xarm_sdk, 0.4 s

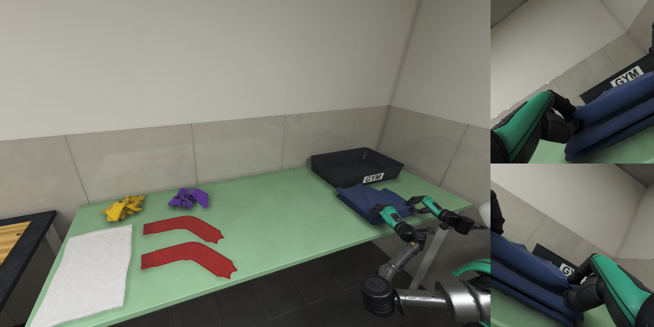R 596 -102 58, 78 15 -60, 61 0 79, 3, tips 16 32 124, 22 50 126, 6 51 126, -13 47 122, -28 49 109. L 599 100 57, 78 -13 -61, -61 -1 -79, 1, tips 19 -45 121, 24 -62 127, 4 -60 127, -13 -53 122, -27 -53 110. Base. Camera -21 1026 774, 84 -31 -45, -34 -94 1
right.set_servo_cartesian([595.8, -101.7, 57.6, 127.3, -5.4, 96.7])
right.set_gripper_position(29)
right.move_thumb(16.2, 32.2, 123.8)
right.move_index(22.0, 50.3, 125.6)
right.move_middle(6.3, 50.6, 126.5)
right.move_ring(-12.8, 47.3, 122.2)
right.move_little(-27.9, 48.9, 109.2)
left.set_servo_cartesian([599.2, 100.4, 57.0, -127.6, -4.8, -95.5])
left.set_gripper_position(7)
left.move_thumb(19.4, -45.5, 121.0)
left.move_index(23.8, -62.4, 126.6)
left.move_middle(4.4, -60.0, 126.9)
left.move_ring(-12.8, -52.9, 122.1)
left.move_little(-27.3, -53.4, 109.5)
base.move(0.0, 0.0, 0.0)

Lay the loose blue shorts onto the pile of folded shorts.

right.set_servo_cartesian([589.8, -102.7, 56.1, 127.7, -5.4, 96.6])
right.set_gripper_position(0)
right.move_thumb(19.3, 67.7, 106.9)
right.move_index(17.9, 28.1, 114.0)
right.move_middle(5.0, 38.0, 119.3)
right.move_ring(-12.6, 47.6, 121.9)
right.move_little(-27.8, 48.9, 109.2)
left.set_servo_cartesian([592.3, 99.7, 57.5, -127.6, -4.7, -95.5])
left.set_gripper_position(2)
left.move_thumb(19.5, -69.4, 108.0)
left.move_index(19.8, -37.9, 116.3)
left.move_middle(4.2, -46.7, 120.4)
left.move_ring(-12.8, -52.0, 122.0)
